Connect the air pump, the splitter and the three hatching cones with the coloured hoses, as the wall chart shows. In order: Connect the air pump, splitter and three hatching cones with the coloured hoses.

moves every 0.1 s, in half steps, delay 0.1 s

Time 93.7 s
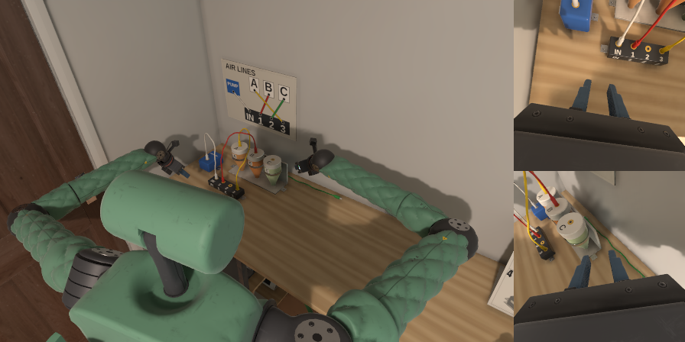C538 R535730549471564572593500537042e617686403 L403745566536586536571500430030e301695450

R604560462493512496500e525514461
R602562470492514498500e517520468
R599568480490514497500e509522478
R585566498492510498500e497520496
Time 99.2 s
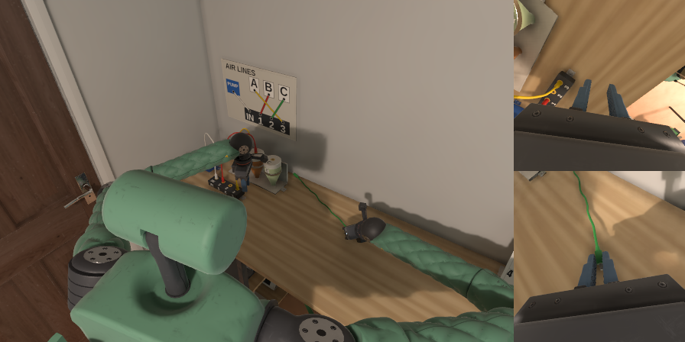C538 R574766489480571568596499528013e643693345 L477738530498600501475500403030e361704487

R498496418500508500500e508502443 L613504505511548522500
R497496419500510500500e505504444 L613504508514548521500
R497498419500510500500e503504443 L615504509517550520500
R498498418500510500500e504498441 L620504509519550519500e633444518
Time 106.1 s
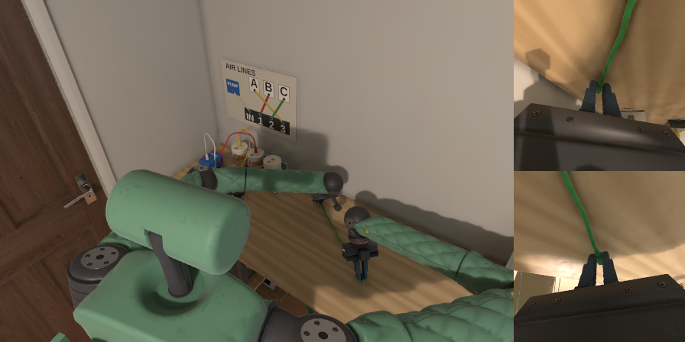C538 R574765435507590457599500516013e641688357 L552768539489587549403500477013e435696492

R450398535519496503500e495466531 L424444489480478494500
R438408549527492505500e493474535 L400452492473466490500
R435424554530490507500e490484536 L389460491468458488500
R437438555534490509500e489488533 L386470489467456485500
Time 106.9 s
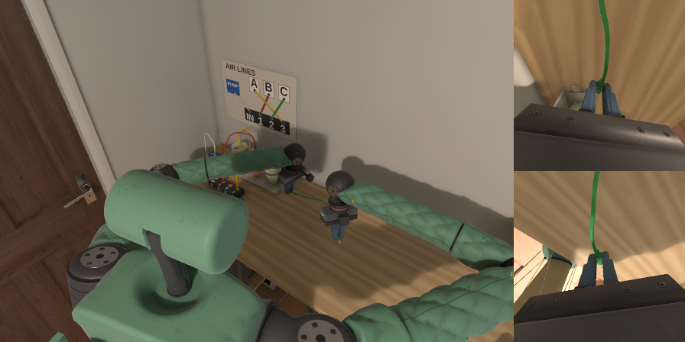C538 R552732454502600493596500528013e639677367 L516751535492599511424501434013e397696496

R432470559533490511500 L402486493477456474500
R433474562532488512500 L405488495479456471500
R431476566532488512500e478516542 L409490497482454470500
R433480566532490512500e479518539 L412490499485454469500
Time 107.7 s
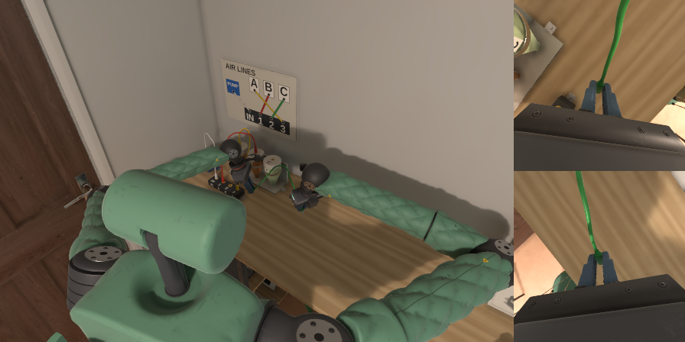C538 R524722482482591537590500543013e631683383 L478747534535593494482501402013e346706480

R442496576532490517500e468546535 L442496515500456466500
R444496579532488517500e466548534 L448498518503456465500
R447498583531488519500e463550535 L452500522504454466500
R451500585531488519500e463554532 L458502528509454466500
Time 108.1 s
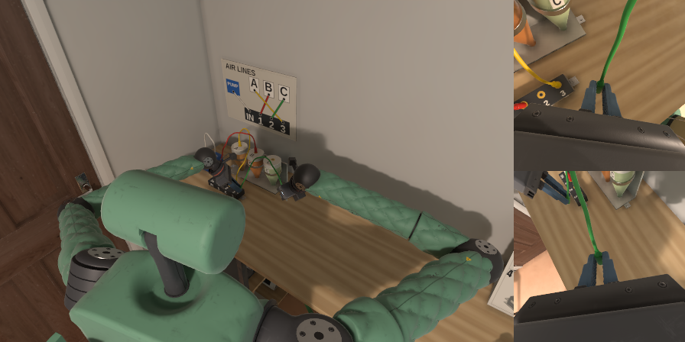C538 R511721499469578554586500550013e625691390 L465746538557582509515500401013e325708467

R457504586530490520500e462556530 L463502532512454468500
R465504588528490519500 L465504540516454470500
R472506591528490519500 L466504548518454471500e481536463
R483508597525490518500 L469504558518454475500e502556470
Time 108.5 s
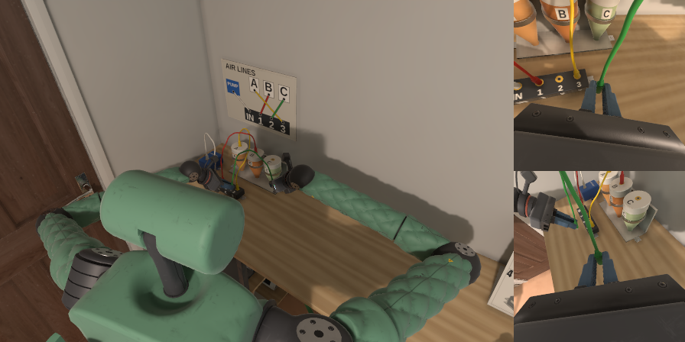C538 R501722518454561565582500557013e618701396 L456748545567565536547500412013e313709456

R488512604521490516500 L473508567515454481500
R496512602515492510500 L483512575511464488500
R502514594508494506500 L492514575507472495500
R507514572e461488547 L500512564503484499500
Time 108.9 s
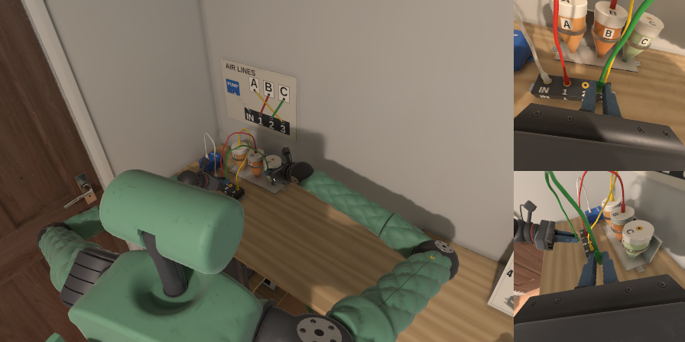C538 R497724539443545569577500564013e609706404 L450750560560551561572499430013e315721451

R508514549 L503512545502492501500
R507510526 L503506524
R503506506 L502504508
hold
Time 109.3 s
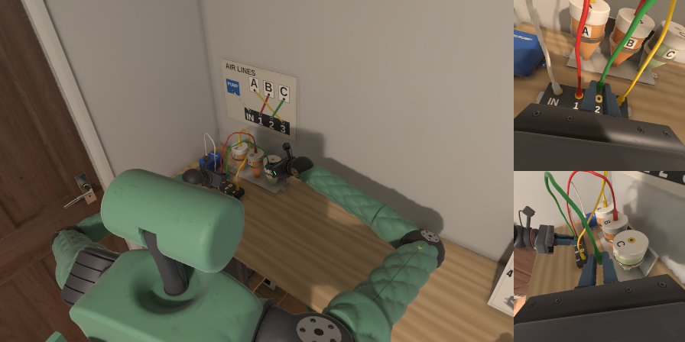C538 R498728552442544568576500565013e604704410 L450753570556550567577500436013e321726453

hold
hold
R501498498
hold
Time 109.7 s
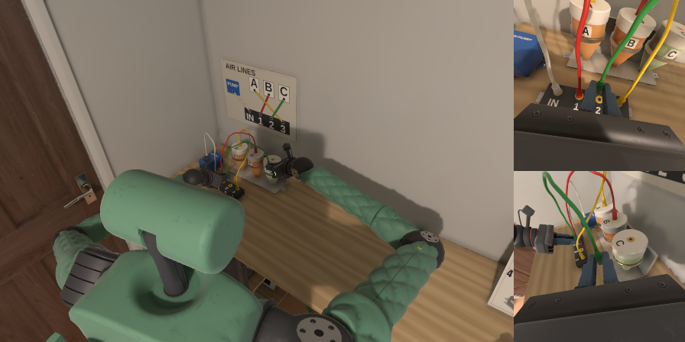C538 R498728552442544569576500565013e604705410 L450754571556550567577500436013e322727453

hold
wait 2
R503496495 L502496496
R503494495 L505496496
hold
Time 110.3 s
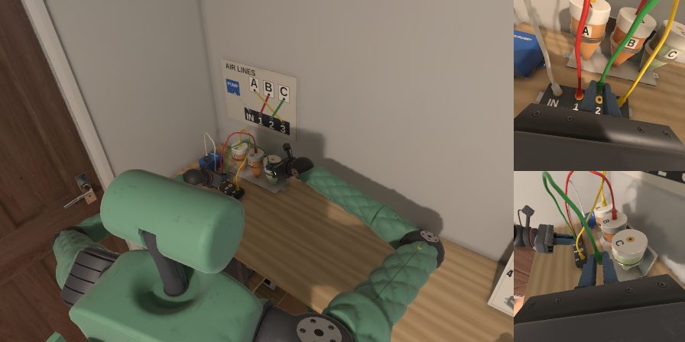C538 R499728552442544569576500564013e604705410 L450754571556550567577500436013e322727453

hold
L499496497
hold
L503500495
L506508492
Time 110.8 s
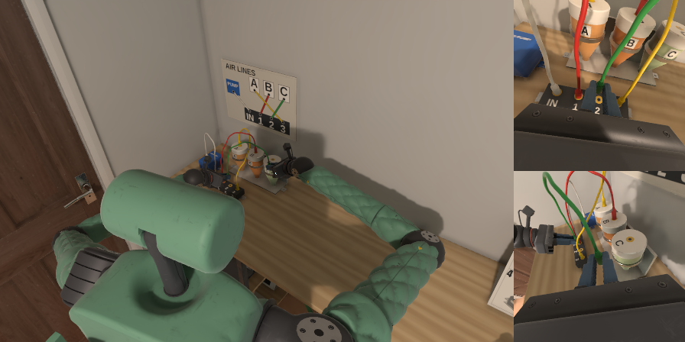C538 R499728552442544569576500564013e604705410 L451754571556550567577500436013e322727453

L508516489
L507518488501500498500e513514500
L505516491e512512502
L503512495e513510505
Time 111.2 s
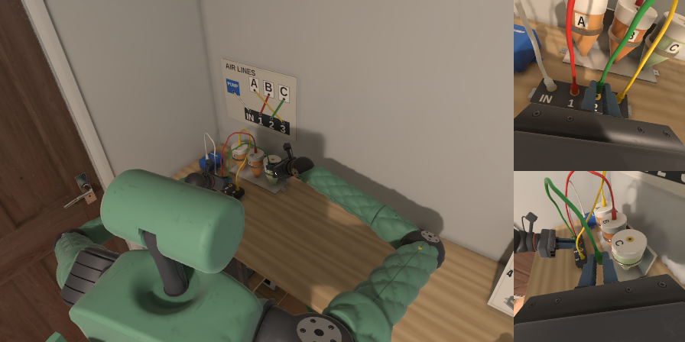C538 R499728552442544569576500564013e604705410 L452758569556549567577500436013e323729452

L502510496e515512506
L502510496e514512503
L502512496e516512504
L502512496e513510505
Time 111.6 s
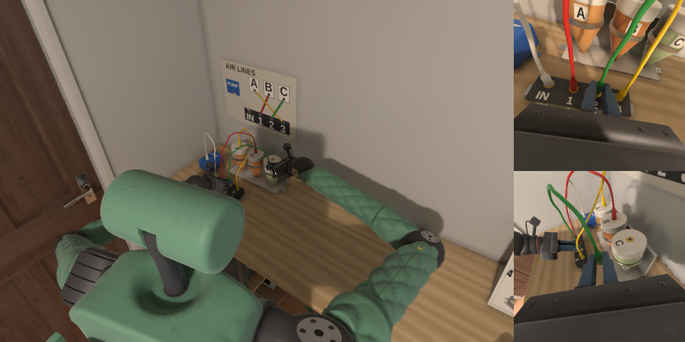C538 R499728552442544569576500564013e604705410 L452761569556549567577499436013e323731452

L502516496e515510506
R502498496 L502520496e515510506
L502520496e515510506
Le514508507
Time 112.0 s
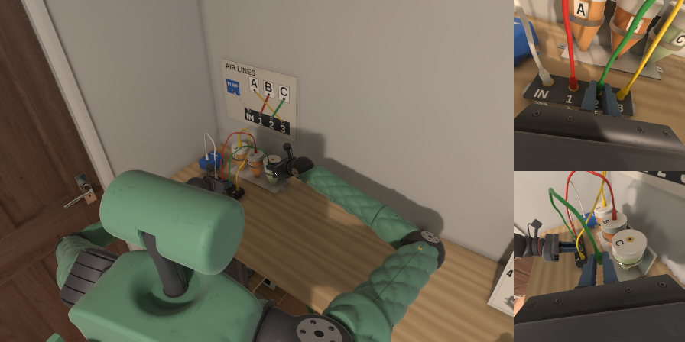C538 R499728552442544569576500564013e604705410 L452763569556548567577500436013e324732451

hold
hold
L501504498
L499500497
L499498497
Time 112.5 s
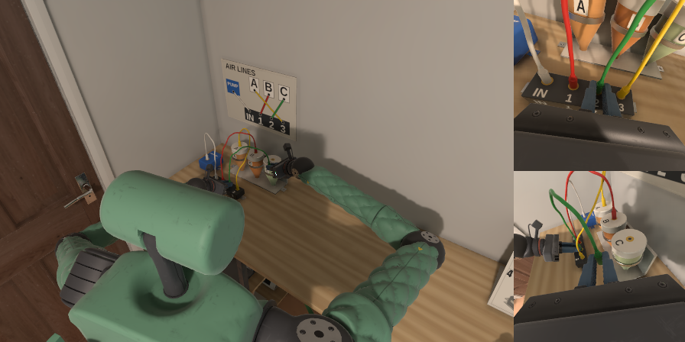C538 R499728552442544569576500564013e604705410 L452763569556548567577500436013e324732451

L499498497499498502510
hold
hold
hold
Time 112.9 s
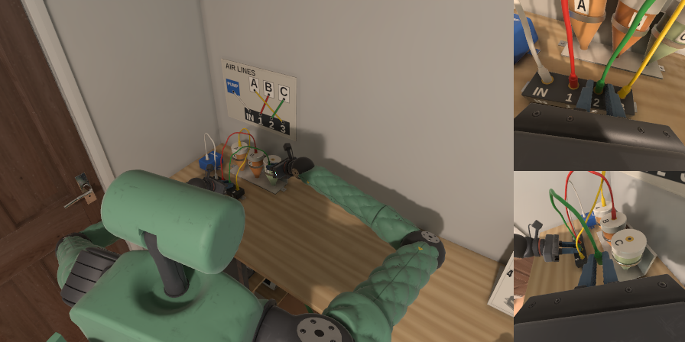C538 R499728552442544569576500564013e604705410 L452764569556549567577500436023e324733451

L502494496500500500508
hold
L500494496
L491492486
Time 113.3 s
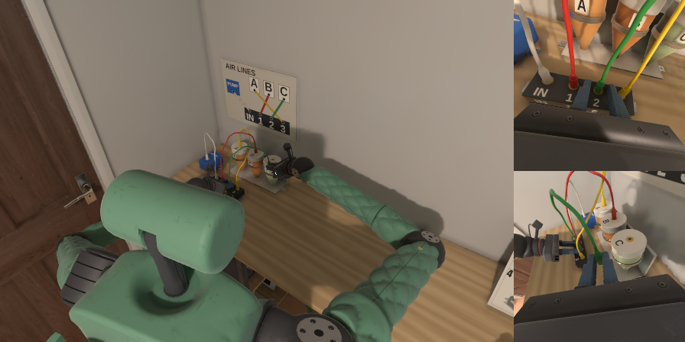C538 R499728552442544569576500564013e604705410 L452763569556549567577500436031e324732451

R500494500 L478488473
R509482516500508500500 L456478450499502502500e454468480
R520470535500520500500 L438470438495502504500e435444477
R525462547500530500500 L421462444483504516500
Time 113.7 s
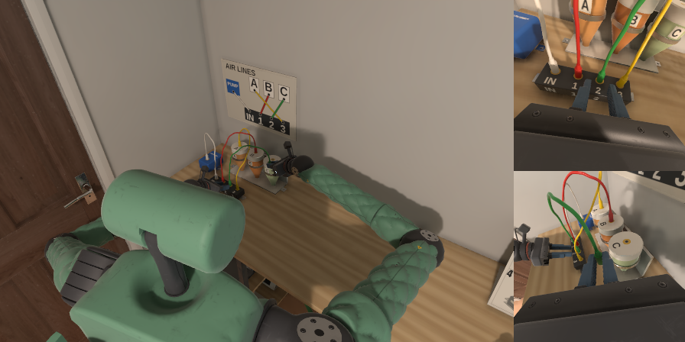C538 R500726555445544571579500561013e603704411 L445760562555550567577500436031e317729447

R527464551502536501500 L414464461470506527500
R528472553502538501500 L409458488462508534500
R525482552502532501500 L407456505461510536500
R511496544503520499500 L414454513465508531500
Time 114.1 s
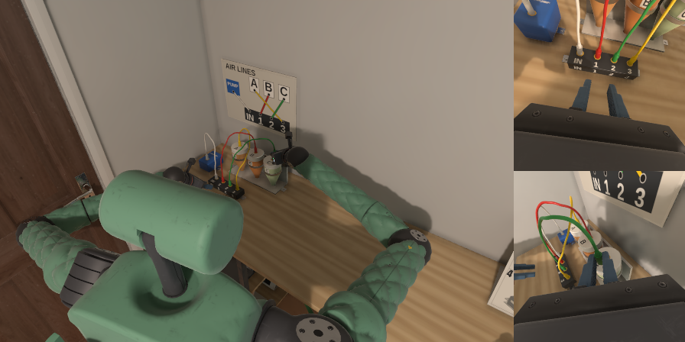C538 R506720566464544582591500540013e597707415 L427753556546572551574500433031e304707447

R501506537 L425456514471506525500
R497512528500502500500 L450468510483504516500
R496512520e471492525 L470478505492502507500
R498510512 L488486501
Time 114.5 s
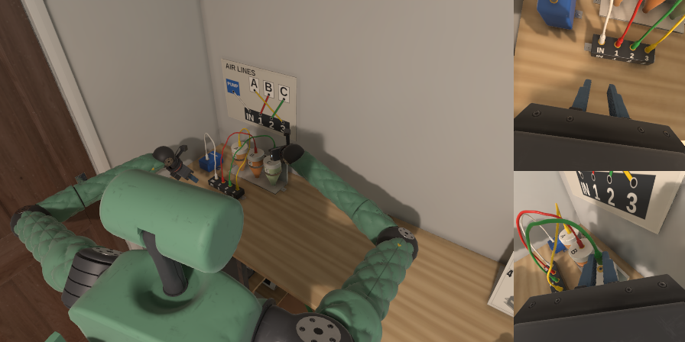C538 R506722574468544584594500535013e590710419 L413746559536586536572500430031e302697450

R497502505
hold
R499498497
hold
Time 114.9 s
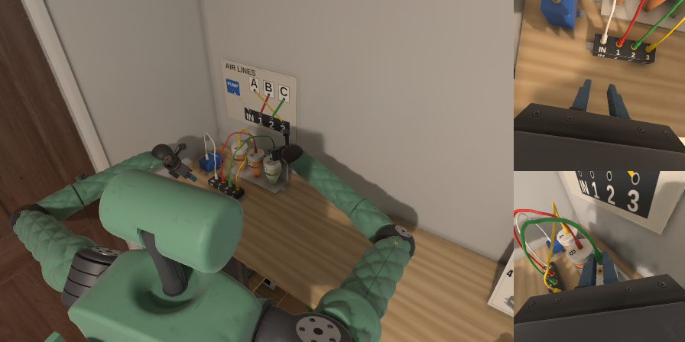C538 R505723576469544584594500535013e589709421 L412745559535587535571499430031e302696450

hold
hold
R496504495
R492514494
R490520493
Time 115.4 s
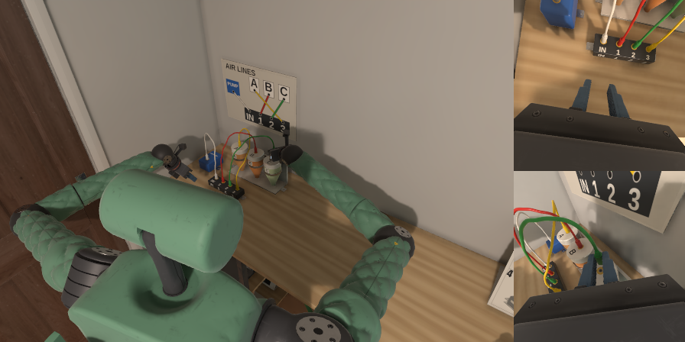C538 R505725576469544584594500535013e588710421 L412745559535587535571499430031e302696450

R492518494
R494516494
R499512497
R502510496
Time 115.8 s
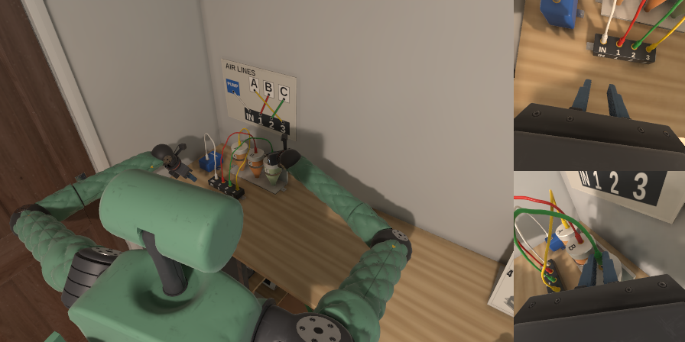C538 R503729575469544584594500535013e587713420 L412745559535587535571499430031e302696450

R502510496
R500512496
R500514496
R500518496500500500500
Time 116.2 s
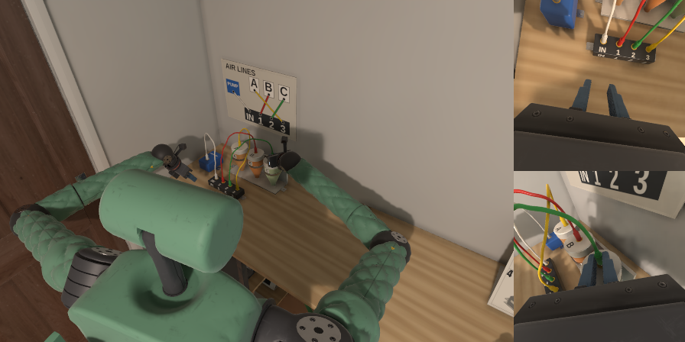C538 R503731575469543585594500535013e586715420 L412745559535587535571499430031e302696450

R502520496
R502518496
hold
hold
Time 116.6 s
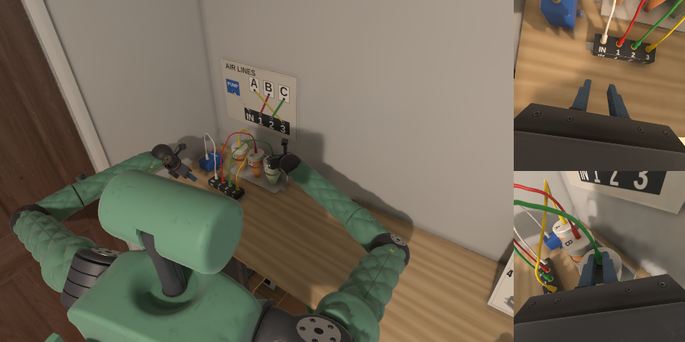C538 R503733575468542585594500535013e586717419 L412745559535587535571499430031e302697450

hold
R500502496
R500498496
hold
R500498496500500500511e494488511
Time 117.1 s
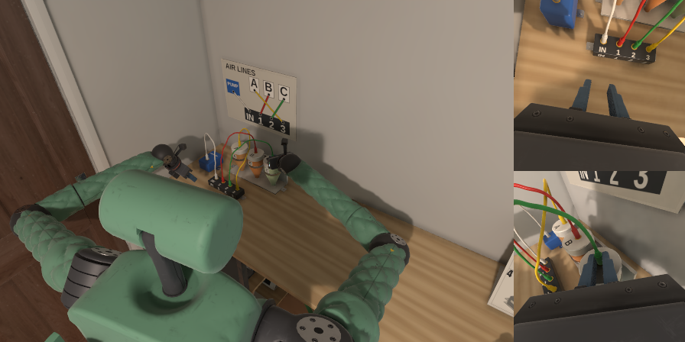C538 R503733575469543585594500535013e586716420 L412745559535587535571499430031e303697450

R500496496500500500500e492490511
L500496496
hold
R502498496500500500507
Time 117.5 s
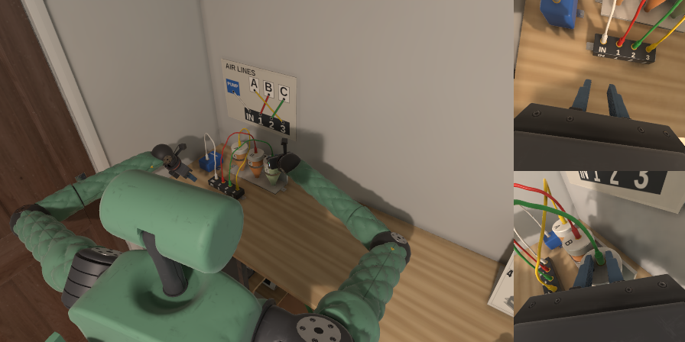C538 R503733575469543585594500535024e586715420 L412745559535587535571499430031e302697450

hold
R503496495
R506492480
R513486462
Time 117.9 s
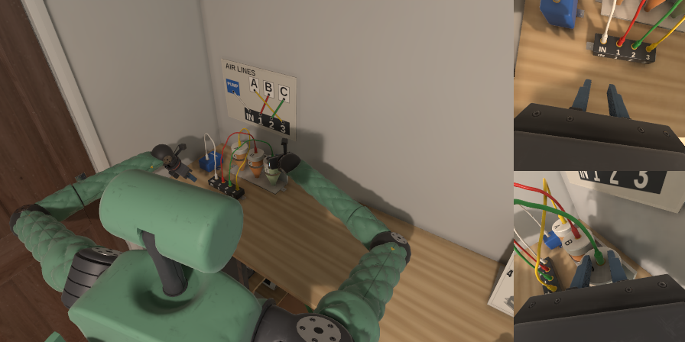C538 R503733575469543585594500535031e586715420 L412745559535587535571499430031e302696450

R525478432
R534468405498500499500
R539462387487496495500e575466452
R537458388475492491500e577428466
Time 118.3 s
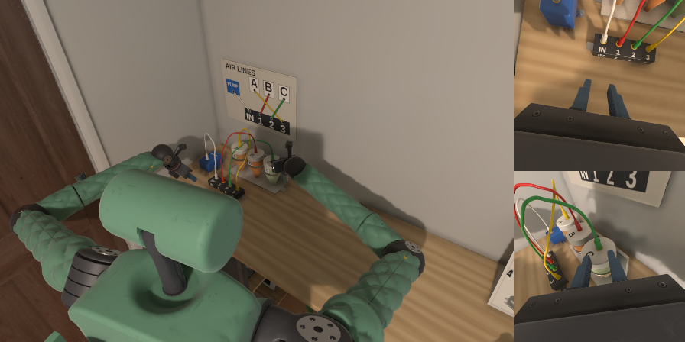C538 R509730562469544584594499534031e596717410 L412745559536587535571499430031e302696450

R535452399468490488500
R528454413466488487500
R520456432473490488500
R515462449480494491500
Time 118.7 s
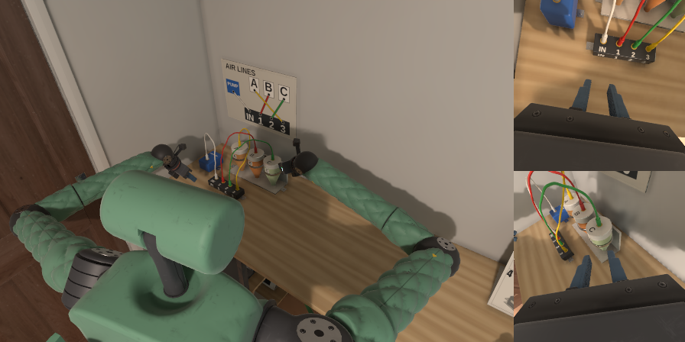C538 R516721541469562572592500540031e612702403 L412745559535586536571499430031e302697450

R511476472
R506486485
R502494492498498499500
hold
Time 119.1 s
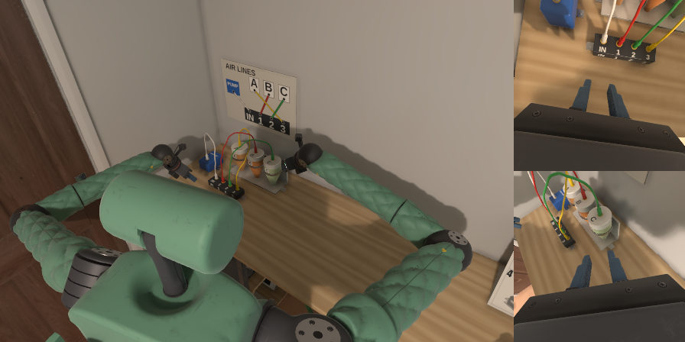C538 R518716534469569566591500543031e616695402 L412745559535587535571499430031e302697450

hold
hold
hold
hold
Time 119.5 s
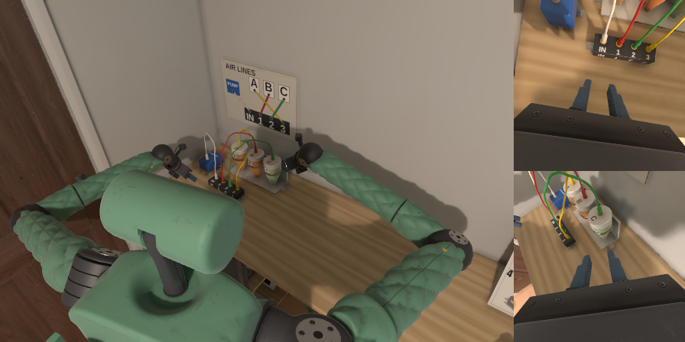C538 R518716534469570565590500543031e616695402 L412745559535587535571499430031e302697450

hold
hold
hold
hold
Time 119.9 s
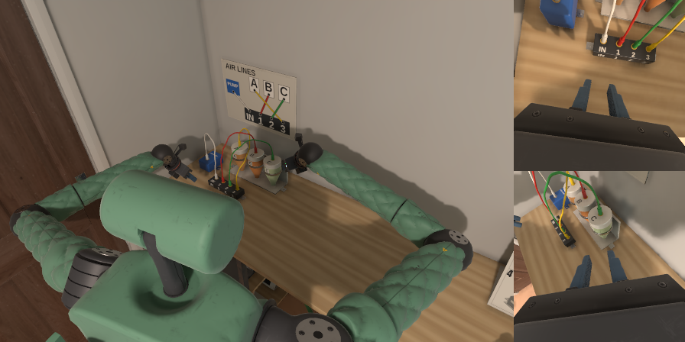C538 R518716534469570565590500543031e616695402 L412745559535587535571499430031e302697450

done
